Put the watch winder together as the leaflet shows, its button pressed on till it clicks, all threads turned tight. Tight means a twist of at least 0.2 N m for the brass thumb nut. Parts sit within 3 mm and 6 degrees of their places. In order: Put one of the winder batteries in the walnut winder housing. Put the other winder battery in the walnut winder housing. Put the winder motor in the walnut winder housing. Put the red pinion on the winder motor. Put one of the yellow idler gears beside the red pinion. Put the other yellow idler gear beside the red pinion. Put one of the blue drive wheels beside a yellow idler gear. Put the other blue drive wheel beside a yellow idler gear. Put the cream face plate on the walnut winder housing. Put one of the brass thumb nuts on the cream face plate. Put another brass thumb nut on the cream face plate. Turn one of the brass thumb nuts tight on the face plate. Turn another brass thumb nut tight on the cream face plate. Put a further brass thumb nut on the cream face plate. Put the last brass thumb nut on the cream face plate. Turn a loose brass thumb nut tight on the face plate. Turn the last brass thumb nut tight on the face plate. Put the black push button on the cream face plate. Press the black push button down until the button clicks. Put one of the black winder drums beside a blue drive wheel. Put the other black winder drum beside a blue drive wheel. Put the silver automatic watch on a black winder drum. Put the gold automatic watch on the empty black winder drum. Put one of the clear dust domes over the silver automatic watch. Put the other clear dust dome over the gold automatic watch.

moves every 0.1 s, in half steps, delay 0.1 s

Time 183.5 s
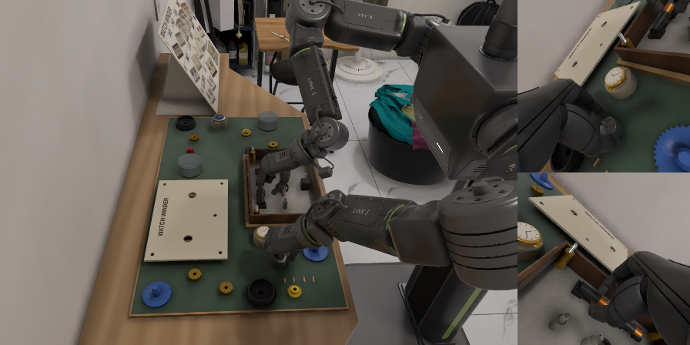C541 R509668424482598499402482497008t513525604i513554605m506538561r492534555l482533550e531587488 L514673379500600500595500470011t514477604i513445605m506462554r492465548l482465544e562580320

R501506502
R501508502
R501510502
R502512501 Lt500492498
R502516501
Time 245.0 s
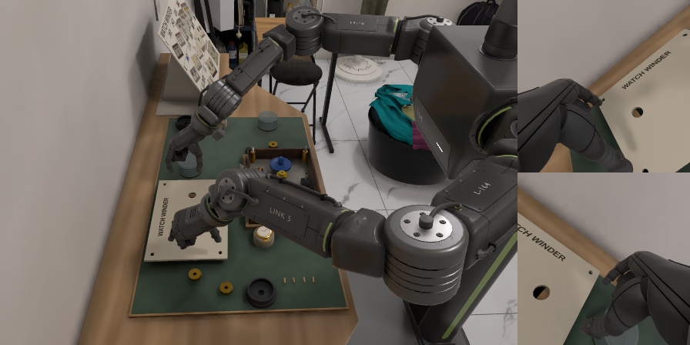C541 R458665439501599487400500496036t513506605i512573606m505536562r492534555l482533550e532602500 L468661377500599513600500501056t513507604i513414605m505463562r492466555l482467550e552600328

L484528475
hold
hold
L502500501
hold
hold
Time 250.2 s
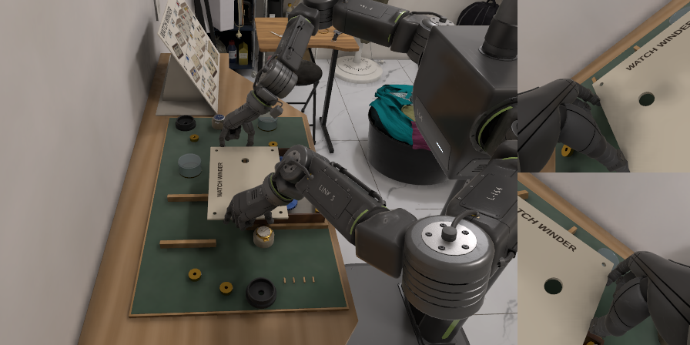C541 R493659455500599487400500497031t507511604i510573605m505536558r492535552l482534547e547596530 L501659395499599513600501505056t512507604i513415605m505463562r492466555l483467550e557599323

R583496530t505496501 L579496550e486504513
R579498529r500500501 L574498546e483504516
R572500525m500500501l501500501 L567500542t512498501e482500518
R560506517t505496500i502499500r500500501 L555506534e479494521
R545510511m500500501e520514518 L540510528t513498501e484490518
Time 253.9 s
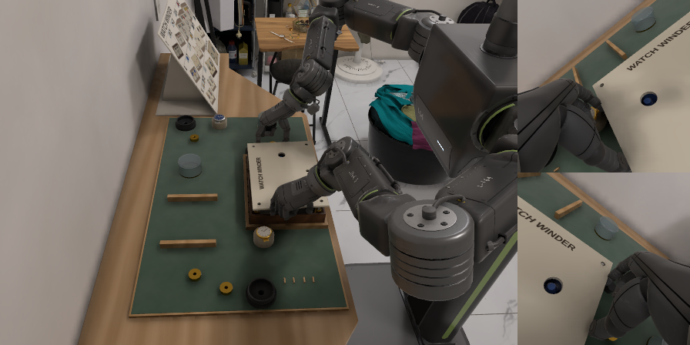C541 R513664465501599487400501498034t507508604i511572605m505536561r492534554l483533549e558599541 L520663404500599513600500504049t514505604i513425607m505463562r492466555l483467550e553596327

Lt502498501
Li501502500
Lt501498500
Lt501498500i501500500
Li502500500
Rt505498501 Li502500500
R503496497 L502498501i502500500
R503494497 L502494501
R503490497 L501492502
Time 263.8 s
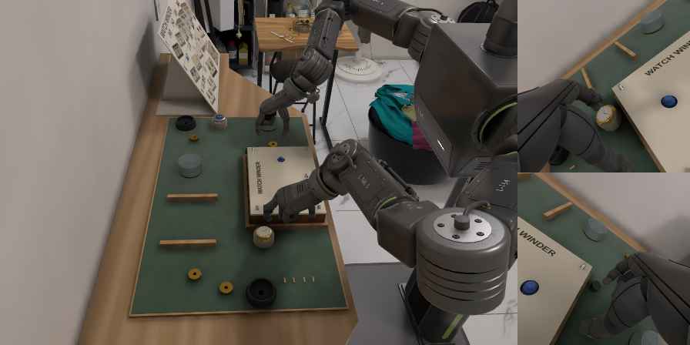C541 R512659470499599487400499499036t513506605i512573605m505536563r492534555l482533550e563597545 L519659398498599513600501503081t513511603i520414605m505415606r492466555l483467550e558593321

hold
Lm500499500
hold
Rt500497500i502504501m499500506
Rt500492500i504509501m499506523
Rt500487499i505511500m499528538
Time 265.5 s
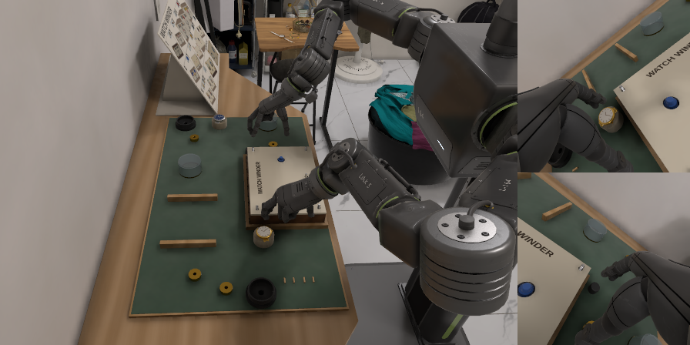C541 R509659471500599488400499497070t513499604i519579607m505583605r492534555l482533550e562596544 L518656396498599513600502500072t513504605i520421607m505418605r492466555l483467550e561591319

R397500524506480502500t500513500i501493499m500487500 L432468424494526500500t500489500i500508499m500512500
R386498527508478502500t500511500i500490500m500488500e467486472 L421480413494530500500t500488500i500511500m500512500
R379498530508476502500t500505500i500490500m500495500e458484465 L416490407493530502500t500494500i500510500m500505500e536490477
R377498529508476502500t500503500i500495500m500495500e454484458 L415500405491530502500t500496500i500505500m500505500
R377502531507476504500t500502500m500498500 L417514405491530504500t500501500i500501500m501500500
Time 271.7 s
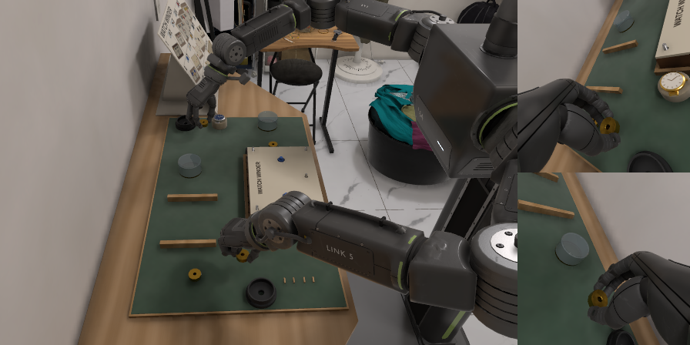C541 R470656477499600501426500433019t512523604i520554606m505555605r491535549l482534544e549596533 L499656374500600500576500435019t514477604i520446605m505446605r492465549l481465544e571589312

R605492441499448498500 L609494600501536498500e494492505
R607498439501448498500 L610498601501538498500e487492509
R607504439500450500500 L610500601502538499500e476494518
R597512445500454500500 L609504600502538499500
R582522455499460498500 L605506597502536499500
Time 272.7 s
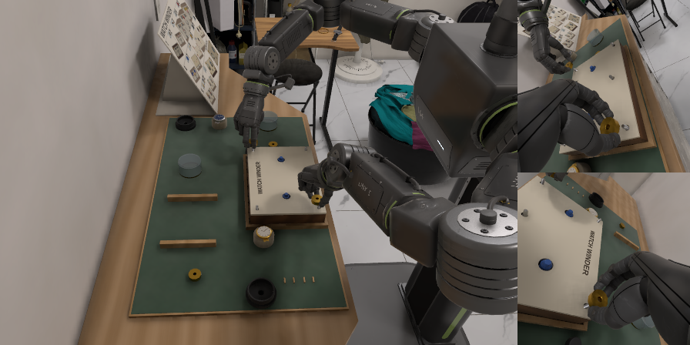C541 R500658459500600500470500405019t512523604i520554606m505555605r491535548l482535544e553598537 L537658409500600499539499408019t514477604i520446605m505446605r492464548l481465544e561589319

hold
R502498501 L504500501
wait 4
L502500499
hold
hold
R502500501t502507499i499494498 L502500499
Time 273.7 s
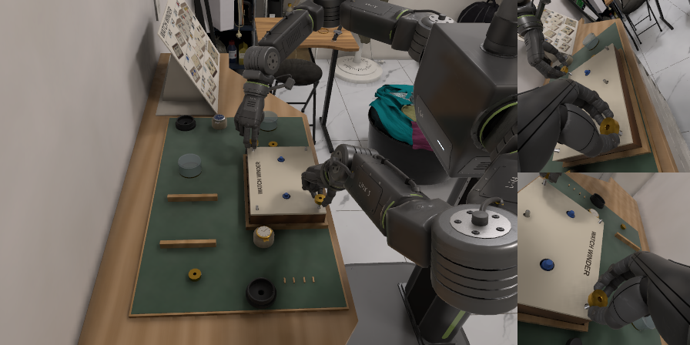C541 R500658459500600500470500404019t512523604i520554606m505555605r491535548l482535544e553599537 L537658409500600500538500408019t513477604i520446605m505446605r492464548l481465544e561590319

R501500502 L501502496
R501504502 L501504496
R501506502 L501508498
R502508501 L502510499
R502508501 L502512501
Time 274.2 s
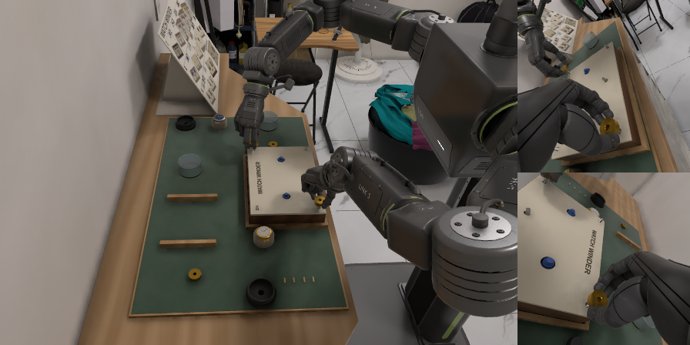C541 R500659460500600500470500404019t513522605i520554605m505554605r491535548l482535544e553599537 L537660409500600500538500408019t513477604i520446605m505446605r492464548l481465544e561590319

R502508499 L502512501
R502508499 L502512501
R502508499
R502510501 L502504499
R502508501 L502502499
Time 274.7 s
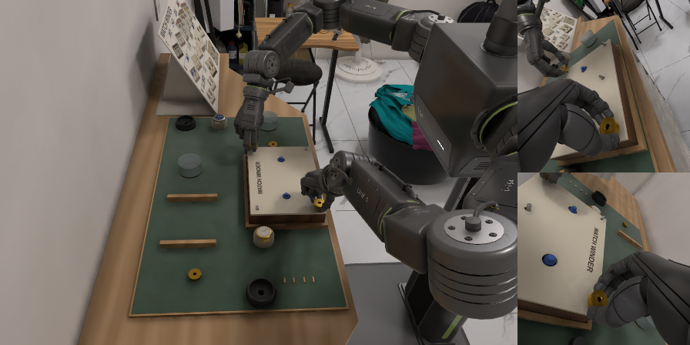C541 R500661460500600500470500404019t513522605i520554605m505554605r491535548l482535544e553600537 L537662409500600500538500408019t513477604i520446605m505446605r492464548l481465544e561592319

hold
R502500499
hold
R502498499 L502498499
hold
Rt501508498m500499500
hold
hold
L502500501
hold
hold
R502500501
hold
hold
R502500499
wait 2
Rt500505499i500497499m500499500 L502500499t500496500i499502500m500503499
Rt500501500i500499500m500499500 Lt500499500i500501500m500501500
Rt500499500i500501500m500501500 Lt500501500i500499500m500499500
Rt500498500i500502500m500502500 Lt500501500i500498500m500498500
Rt500498500i500502500m500503500 Lt500502500i500497500m500498500
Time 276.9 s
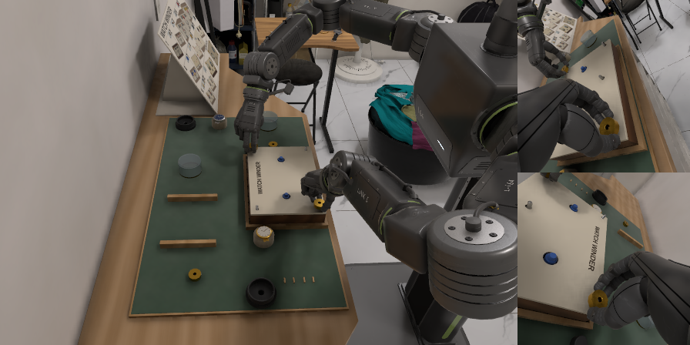C541 R500662460500600500470500404022t512521605i520555605m505555605r491535548l482535544e553600536 L537662409500600500538500408022t513478604i520445605m505444605r492464548l481465544e561592319

R502500501t500498500i500503500m500503500 Lt500503500i500497500m500497500
Rt500495500i500506500m500505500r500500502l500500501 Lt500505500i500495500m500494500r500500501l500500501
Rt500496500r500498503 Lr500500503
Rt501498500m500503500r500499505l501498503 Li500497500r500502505l501502503
Rm500502500l500499503 Li500498500r500501503l500501503
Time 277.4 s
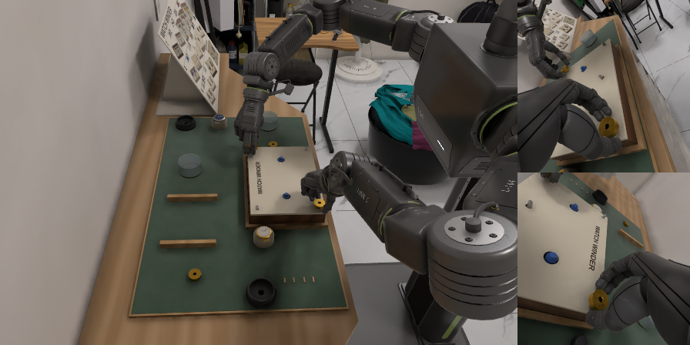C541 R500662460500600500470500404032t512516605i520561605m505561605r491534551l482534545e553600537 L537662409500600500538500408032t513483604i520439605m505438606r492465551l482466546e561592319

Rr500500504 L494500505
Rr500500502l500500501 L476506512r500500502l500500502
Rl500500501 L462508522
Rr500500501l500500501 L459506534
R504500493l500500501 L472502546r500500501l501500501
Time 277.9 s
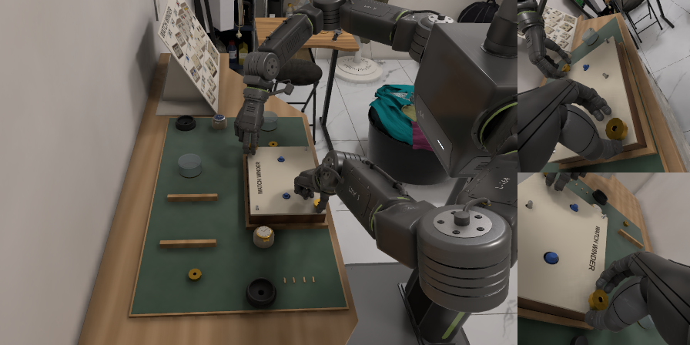C541 R500662460500600500470500404033t513516605i520562605m505562605r491534555l481534548e553600537 L532663412500600500538500407037t512488605i520438605m505438606r492465554l482467549e557592323

R513504477l501500501 L495500553t501495500
R518506459 L520498547t502495500r500501501
R513504448 L543498525t503496500l500501501
R497502445l500500501 L551498498t503498500
R474500453t499505499 L542500470t501500500
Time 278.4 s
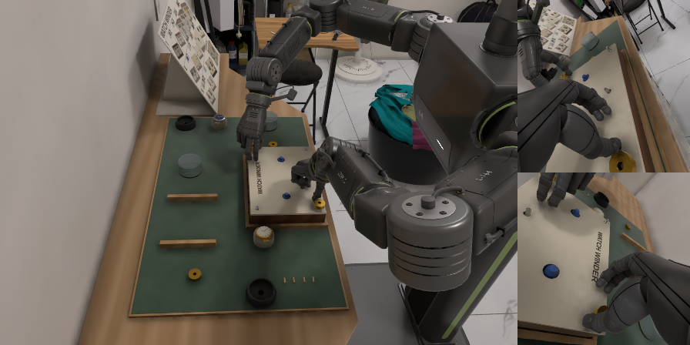C541 R502663453500600500470500404038t515512605i520562605m505562605r491534556l482534549e549601533 L536663419500600500538500407031t513481604i520438605m505437606r492466555l482467550e553594327

R458500471t498506499 L523500457t500502500e533494464
R455500504t496505499l500499501 L501502454t499504500e533488466
R466500530t495502499e502504501 L479502463t497507500e523486478
R489500547t497500500 L465500477t495507500e509486492
R511500549t497496501 L459498497t492505500e491484510
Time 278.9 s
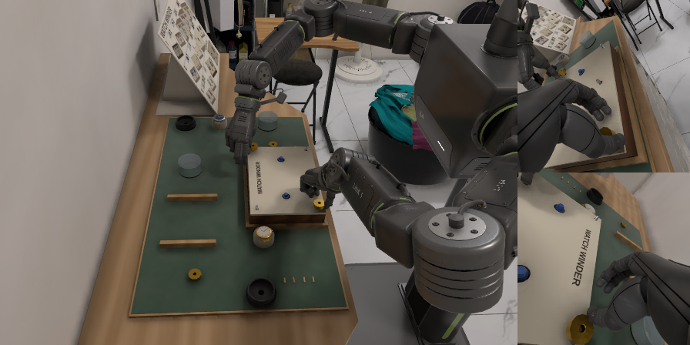C541 R494663452500600500470500404027t512523603i520562605m505562605r491534556l482533550e547602530 L536663412500600500538500408036t518486604i520438605m505437606r492466555l482468550e558593321

R529502537t499493501 L461498520t491500500
R542502520t502491501 L472498540t493496500
R546500501t505491501 L496498551t496494500
R542498479t509493502 L520498545t500494500
R527498458t512499501 L543498523t502495500
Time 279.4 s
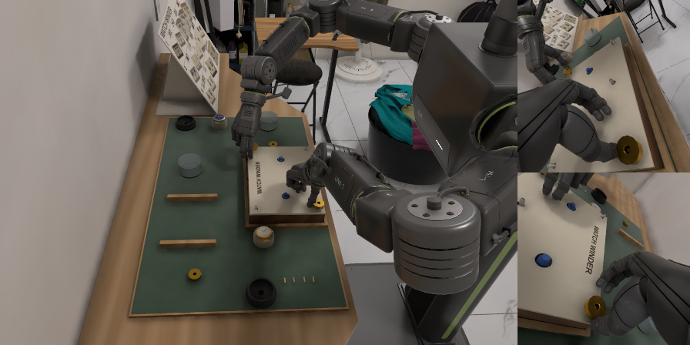C541 R500663457500600500470500404040t506510604i520562605m505562605r491534556l482533550e551601535 L532663419501600500538500407035t507485604i520438605m505438605r492466555l482468550e552593328

R505498447t511504501 L549498495t503497500
R478498452t507508500 L540500470t504499500
R460500472t502508500 L521502456t504502500
R457500504t499506500 L501502454t502506501
R468500530t496503500e500502500 L482500461t499507501e523482478
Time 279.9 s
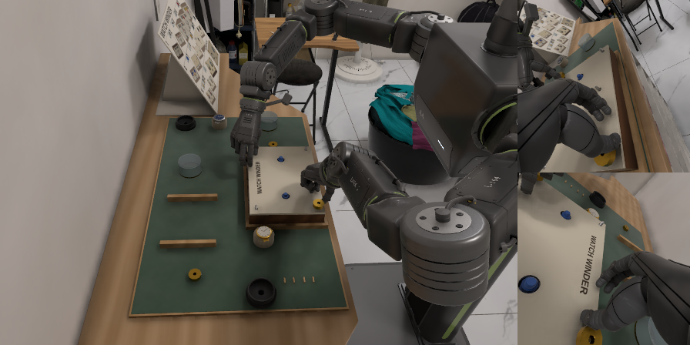C541 R496663449500600500471500404033t518517605i520562605m505562605r491534556l482533550e546602529 L538663414500600500538500408028t516479604i520438605m505438605r492466555l482468550e557594323

R489498547t495501500 L467500476t497507501
R511500549t493497500 L460500495t494506500
R531502538t495492500 L459500519t493502500
R541502522t499488501 L472498540t493497499
R545500503t503486501 L493498552t496493499
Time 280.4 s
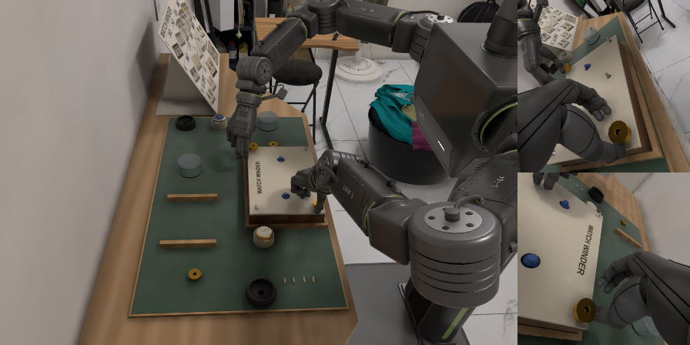C541 R497663456500600500470500404027t504522603i520562605m505562605r491534556l482533550e550601534 L531663414501600500538500408040t510490605i520438605m505438605r492466555l482468550e555592325

R543498481t509488502 L520496547t500493499m501500500
R528498460t512495501 L543498525t502494500
R506498450t512502501 L549498495t504497500
R478498452t508507500 L540500470
R461500470t503508500 L521500456t503502501
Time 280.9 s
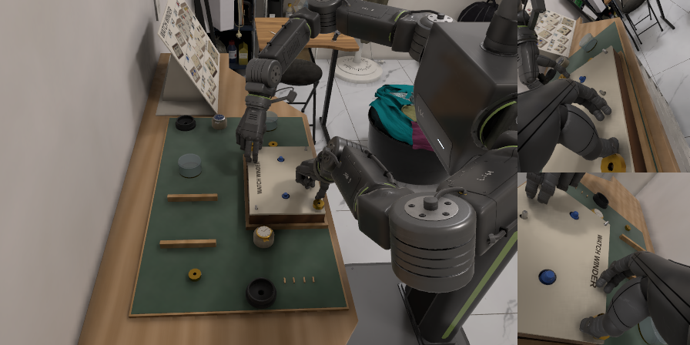C541 R500663451500600500470500404040t518509605i520562605m505562605r491534556l482533550e548601531 L538663418500600500538500408029t512480604i520438605m506438605r492466555l482468550e554594326

R458500502t499508500 L501500454t501504501e532486468
R466500530t497506500e500502500 L481500463t499506501e523484478
R486500548t495503500 L467500478t497506501e508484494
R508500550t493499500 L459500497t495505500e490482512
R530502540t492493501 L459500519t493501500e476490526
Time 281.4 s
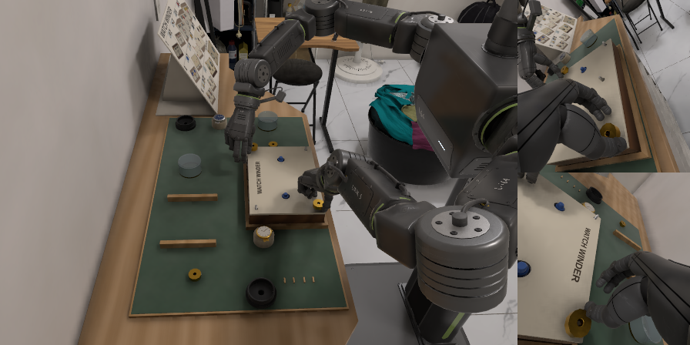C541 R495663454500600500470500405021t516528602i520562605m505562605r491534556l482533550e547602531 L534663411500600500538500408038t516488605i520438605m506438605r492466555l482468550e558592322

R541502524t495487502 L471498542t493497499e464494539
R548502506t500482503 L495496553t497495499
R544502486t505479504 L521498550t500494499m499499500
R533502466t509479504 L542498527t502495500
R515502454t517484504 L552498498t503497500
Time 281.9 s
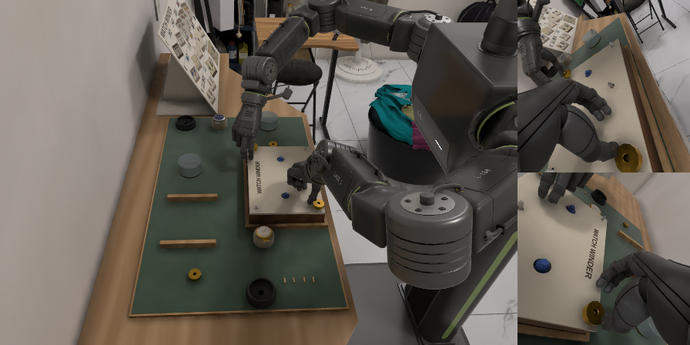C541 R500663455500600500471500404041t495509602i520562605m505562605r491534556l482533550e550601534 L533663420501600500538499407033t509483604i520438605m505438605r492466555l482468550e551592328

R489498453t522498503 L544498469t503499500
R466498465t521510502 L524500453
R456500495t512515501 L499502452t502502501
R464500525t504517500 L479502463
R484500547t496515499 L464500479t498504501
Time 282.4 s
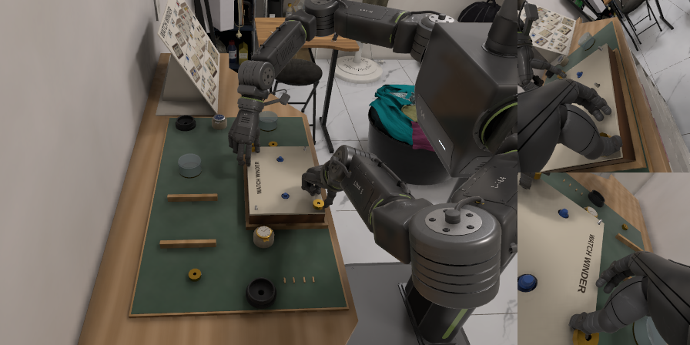C541 R496663450500600500470500405038t530511604i520562605m505562605r491534556l482533550e546602529 L538663412500600500538500408032t516482604i520438605m505438605r492466555l482468550e558593322

R506502552t490509500 L459500499
R526502541t487500501 L458498521t494500500
R536504525t485491503e523490528 L471498542
R540504507t487485504e514490517 L493498554t496495499e464502539
R534504489t486480504 L519498551t500495499e470504533
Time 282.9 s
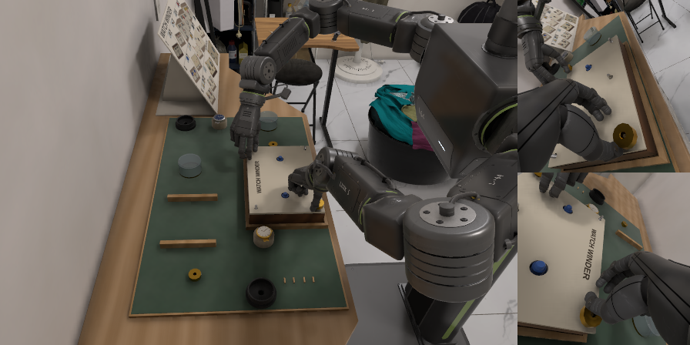C541 R499663455500600500470500405018t523532601i520562605m505562605r491534556l482533550e550601534 L531663416500600500538500408037t508487605i520438605m505438605r492466555l482468550e553592326

R521504471t486478504 L539498530t503495499
R501502459t485481501 L549498504t506496500
R478502460t488487500 L543500473t507499500
R462500474t490494499 L527502456t507503501
R456498502t490501499 L504502451t505506501
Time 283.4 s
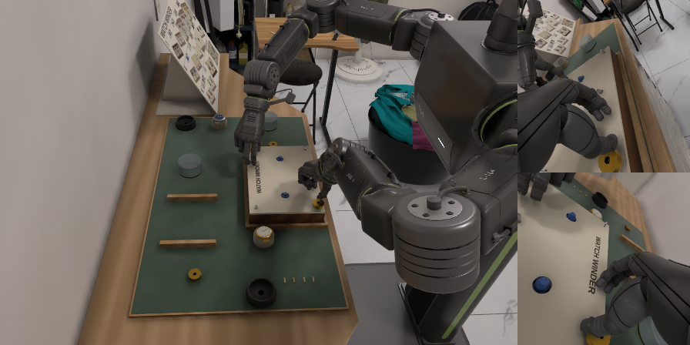C541 R499663450500600500470500405046t517503605i520562605m505562605r491534556l482533550e546601530 L538663417500600500538500407026t514476603i520438605m505438605r492466555l482468550e555593325

R461498528t486507499 L482502461t501508502
R478498548t482509499 L465502477t499507501
R501502554t480502499 L458500500t498504501
R527504545t486495499 L462498524t498502500
R543500523 L478496541t498500500
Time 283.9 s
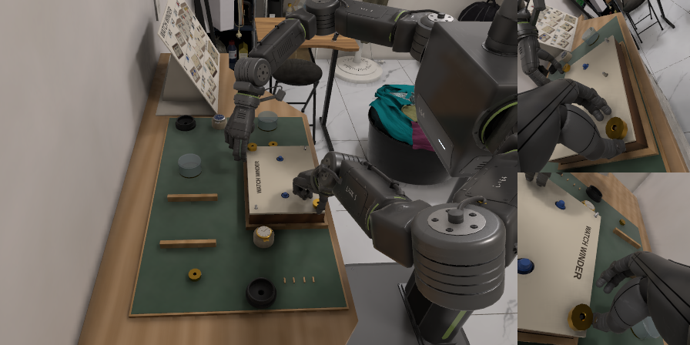C541 R495664456500600500470500405034t503516604i520562605m505562605r491534556l482533550e549602533 L532663412501600500538500408039t514490605i520438605m505438605r492466555l482468550e556591323

R547496497t506500501 L500496550t498495500
R542498477t510501501 L522498546t500493500
R531498459t510501501i503494499 L543498525t500495499e488508513
R517498447t510503500 L553498497
R497496447t513506500i505495499 L547498468t500499500
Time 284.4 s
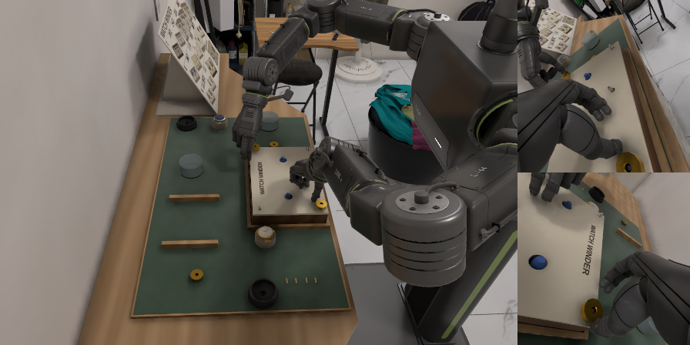C541 R499664454499600500469500405043t503508604i516563605m505562605r491534556l482533550e549601533 L535663420500600500538500407033t512483604i520438605m505438605r492466555l482468550e552592328

R480496461t515512501i505496500e466502459 L531498449
R467496491t517517501 L509500440
R472498519t519519500i501501500 L494500442t499507501
R489500538t514513498i500502500 Lt494514501
R509500546 Lt489519502
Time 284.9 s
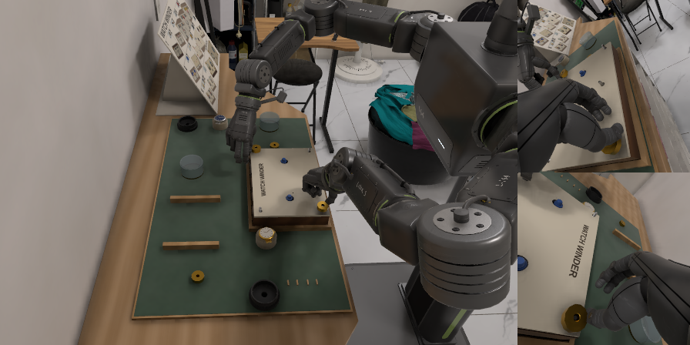C541 R495663453500600500471500404025t519524603i521561605m505562605r491534556l482533550e547602530 L539663410500600500538500408026t524476603i520438605m505438605r492466555l482468550e560591320

R531500542t503501500 L491502489t488515501
R541502537t501495502 Lt487506500
R536500525t501489503 Lt497498500
Rt503488502 Lt501494500
Rt502491501
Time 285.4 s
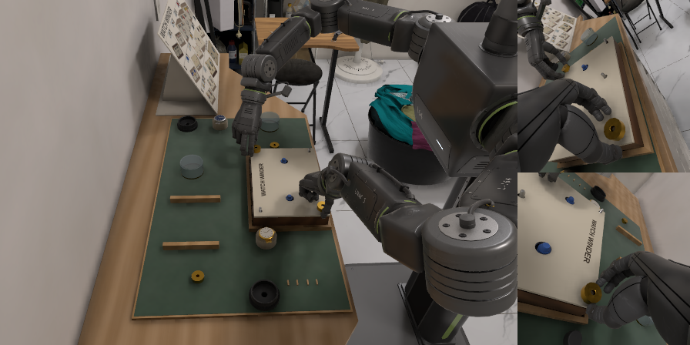C541 R500663460500600500471500404028t518521604i521561605m505562605r491534556l482533550e553602537 L537663409500600500538500408037t510487604i520438605m505438605r492466555l482468550e560591319

Rt496495500 Lt502496500
Rt495498500
Rt495500500 Lt501498500
R504498501 Lt501498500
L497500503
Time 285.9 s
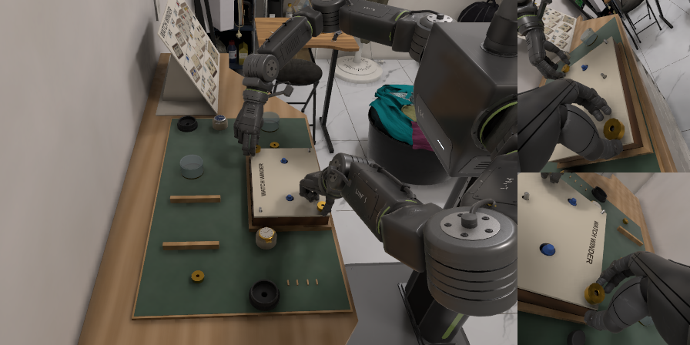C541 R500663460500600500470500404033t513516604i521561605m505562605r491534556l482533550e553602537 L537663409500600500538500408035t512485605i520438605m505438605r492466555l482468550e560591319

L483500510t501497500
L470502518
L466500532
R506500493 L475500545t500493499
R520498473 L495500553t501493499
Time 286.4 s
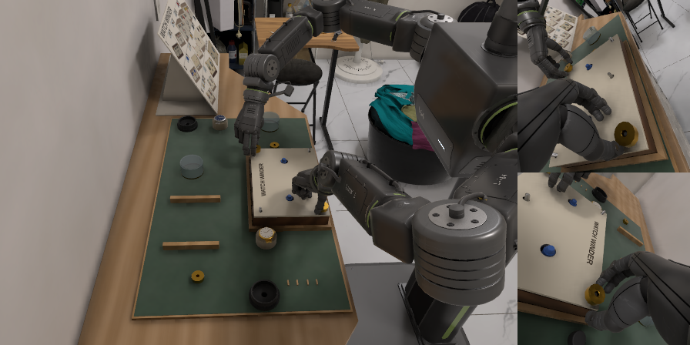C541 R500663459500600500470500404033t513516604i521561605m505562605r491534556l482533550e553602537 L532663413500600500538500407033t513484605i520438605m505438605r492466555l482468550e555591324

R529498450 L520498545t500496499
R522496438 L541498522t500501500
R503496440 L549498497
R477496452t500506499 L542500470
R458498471t498509499 L523502457t500502500
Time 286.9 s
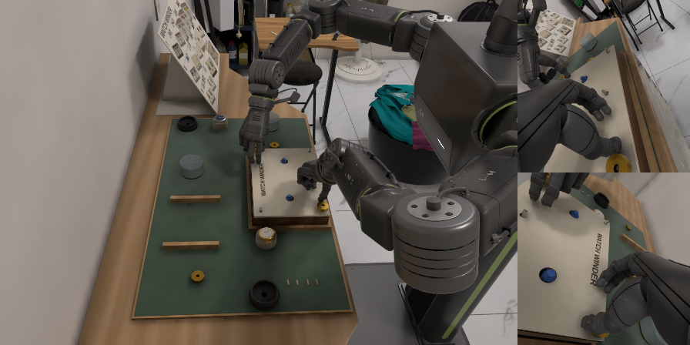C541 R502663450500600500470500404038t516511605i521561605m505562605r491534556l482533550e548602532 L538663417500600500538500408030t513481604i520438605m505438605r492466555l482468550e554594325

R452498501t496508499 L501502454
R463500529t494505499 L480502461t497508501
R487500546t497500500 L465502475t493510501
R509500546 L456500494t489509501
R528500533t500496501 L456500516t488505501e475486528
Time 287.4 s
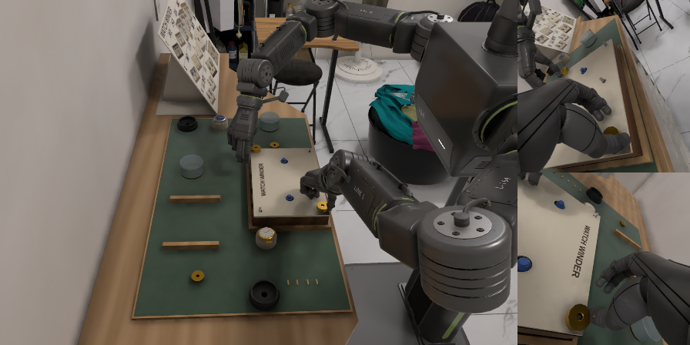C541 R497663454500600500470500404026t510523603i521561605m505562605r491534556l482533550e548603532 L536663411501600500538500408041t521491605i520438605m505438605r492466555l482468550e558592321

R539502515t502493501e522496525 L469498537t487496500e466494538
R544500498t505491502 L493498552t491491499e464502539
R541498481t509492502 L520498547t496497499e470506533
R528498460t513496502 L543498525t503491499i500504499m500504499r500500499l500500499e488514513
R507498448t513503501 L549498495t506485498i499507499m500507498r500500497l501500498e508510488
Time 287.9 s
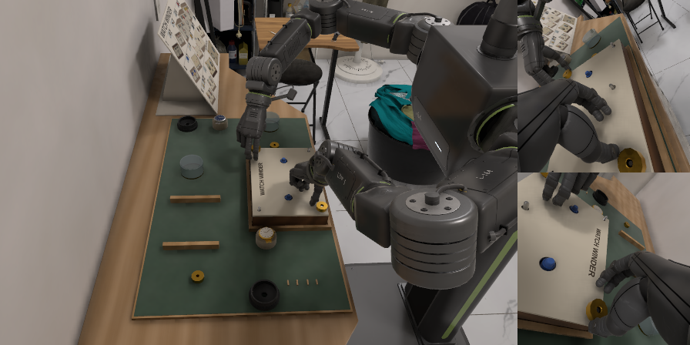C541 R503663454500600500471500404042t510508605i521561605m505562605r491534556l482533550e551602535 L534663419500600500538499407035t508487604i520439605m505439605r492466555l482468550e552592328

R477498450t509508500 L540500468t506481497i499509499m500509498
R459500469t504509499 L521500456t502502501i500496501m501496501r500500501l500500501
R455500504t499506499 L500500456l500500501
R468498530t495502499 L483500466t498514503m500493502
R491498547t494500500 L467502476t493516502
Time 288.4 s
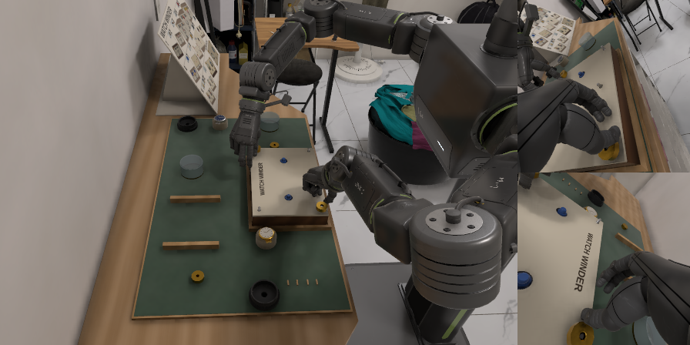C541 R497663450500600500470500404029t519520604i521561605m505562605r491534556l482533550e546603529 L539663413500600500538500408022t521473603i520439605m506438605r492466555l482468550e558592322

R509500546t493496501 L457502492t491517502
R527502535t496492501 L452502513t486515501
R541504516t499488502 L463500535t481504500
R551502496t503487502 L491498552t486494499
R552500492t508489502 L519498549t495492500
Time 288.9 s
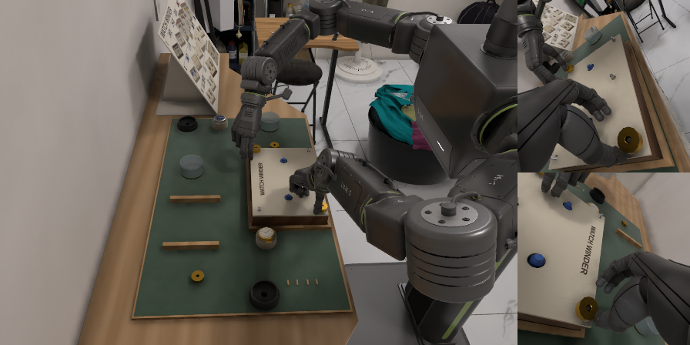C541 R500663455500600500471500404035t502515604i521561605m505562605r491534556l482533550e551603535 L531663415501600500538500408041t508492604i520439605m505439605r492466555l482468550e554591326

R541498510t513495501 L545498525t503492500
R513498529t511502501 L551498496t505493500e509508490
R473498536t503505500e503500505 L540500470t505496500e525498472
R452500522t499506499 L523502457t505501501
R462498489t498505499 L500500456
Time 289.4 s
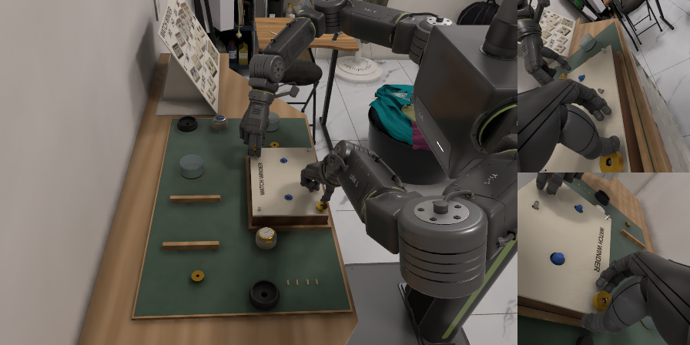C541 R501663460500600500470500404036t514514605i521561605m505562605r491534556l482533550e553603537 L539663416500600500538500407027t515478604i520438605m505438605r492466555l482468550e556593324

R492498464t498503500 L480502461t499507501
R531498457 L458500471t495508501
R550498473 L457500477t493509501
R540500505t503505500 L477500471
R510500530t505508499 L512500472t488496500
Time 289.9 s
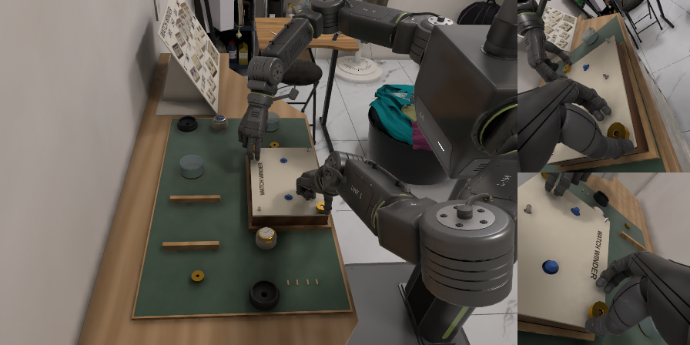C541 R504663455500600500471500404036t511513605i521561605m505562605r491534556l482533550e552603536 L534663409500600500538500408040t517490605i520438605m505438605r492466555l482468550e559590321

R474500538 L549500489t492494499
R458498523t500501500 L554498514t497495499
R467498492 L526500532t501496500
R493498467e474494474 L487500532t502498500
R528500460 L452500513
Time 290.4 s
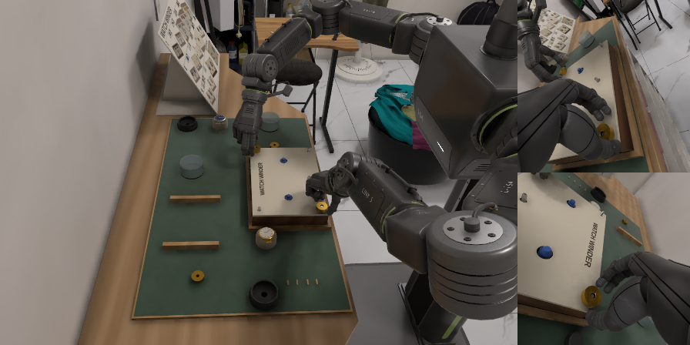C541 R499663457500600500470500404033t512517605i521561605m505562605r491534556l482533550e551603535 L540663411500600500538500408035t513486605i520438605m505438605r492466555l482468550e559592320

R549498475 L449498489e493480508
R542500506t505505500 L473500469t495492499e517484486
R514498529t507509500 L511500468t494487499e529494473
R474498538 L548500487e524510476
R456498523t500501500 L553498511t500498500m501500500e504514493
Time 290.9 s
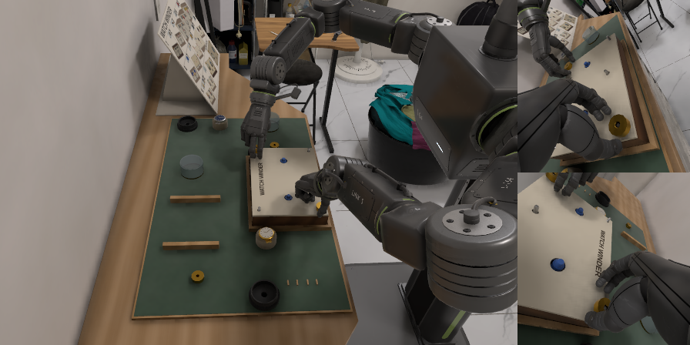C541 R503663458500600500471500404032t513517605i521561605m505562605r491534556l482533550e553602537 L537663407500600500538500408032t511482604i520438605m505437605r492466555l482468550e561591319

R465500492 L527500531t501501500e478508519
R492500469 L487500532
R530500461 L452500513
R550498473 L449498489t500499500m499500500
R542498506 L473498469t495493500
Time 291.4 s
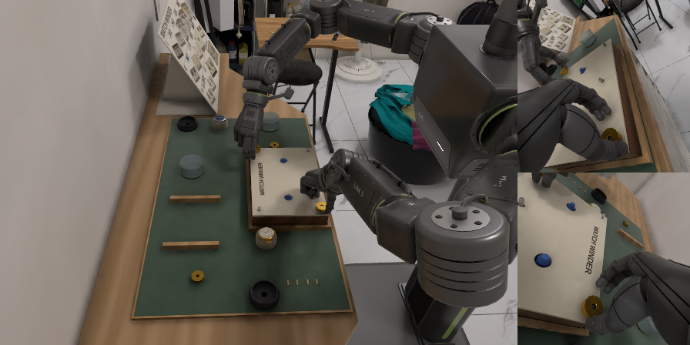C541 R502663455500600500471500404040t508509605i521561605m505562605r491534556l482533550e551602535 L536663411501600500538499408043t519493605i520438605m506438605r492466555l482468550e558590322

R512498531t505509499 L509500467t494488500
R474500538 L546500486t496491499
R456498523t501501500 L553498511t499498500
R465498492e474498474 L526498532t500501500
R493500467 L489500532
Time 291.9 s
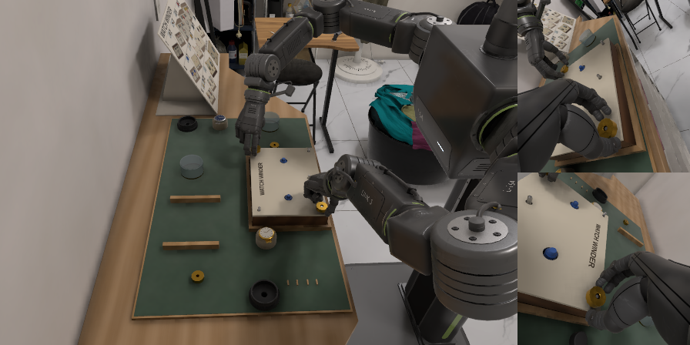C541 R500663459500600500470500404032t513517604i521561605m505562605r491534556l482533550e553603537 L540663409500600500538500408032t512482604i520438605m505438605r492466555l482468550e562591318

R531500459t500499500 L452500513
R549498475 L449500489
R542498506t504506500 L475500470t495491499
R514498531t505510500 L511498468t494487499e528492477
R474500538t502505500 L548500487
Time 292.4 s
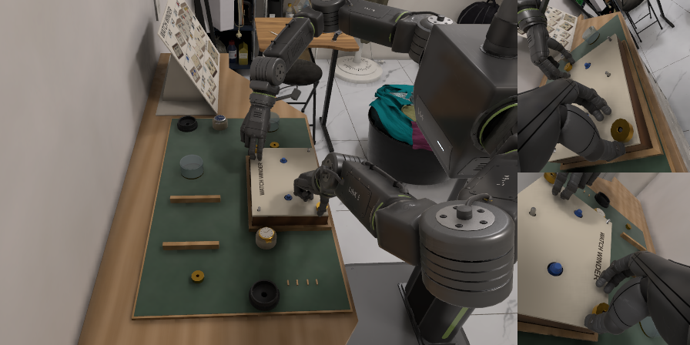C541 R504663456500600500470500404035t512515605i521561605m505562605r491534556l482533550e552602536 L534663409500600500538500408035t513486605i520438605m505438605r492466555l482468550e559590321

R458500523t500501500 L553498511t500499500
R465498492 L527498531
R492498469e474494474 L487500532t501502500
R528498460 L452500513
R549498475 L449498489
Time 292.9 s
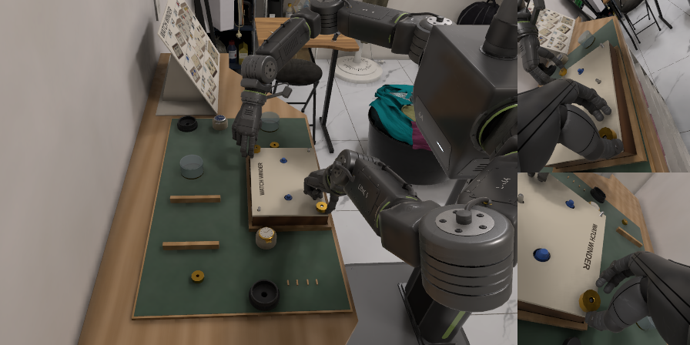C541 R500663456500600500471500404038t508512605i521561605m505562605r491534556l482533550e551602534 L538663412501600500538500408039t518490605i520438605m505438605r492466555l482468550e558591322

R542500506t505505500 L473498469t495493500
R517498528t506509499 L506500466t492487500
R492500529t503505499 L526500482t496491499
R483498516t500501500 L529500500t499498500
R486498506 Lt500501500
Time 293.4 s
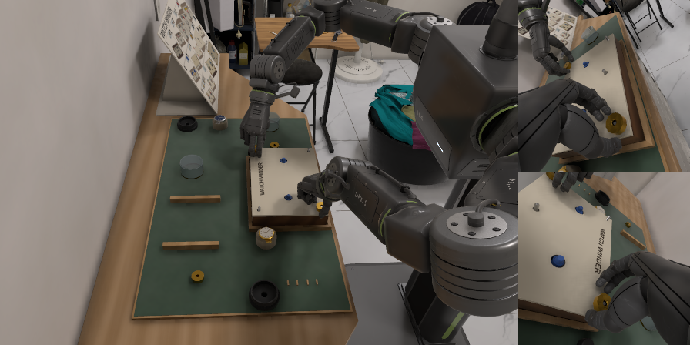C541 R503663458500600500470500404032t514518604i521561605m505562605r491534556l482533550e553602537 L537663408500600500538500408031t512481604i520438605m505438605r492466555l482468550e561591319

L509500505
R498500499
L504498501
hold
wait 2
R502498501500502500500t500504500i499497500m500496500 L502500499500502500500t500495500i500505500m500504500
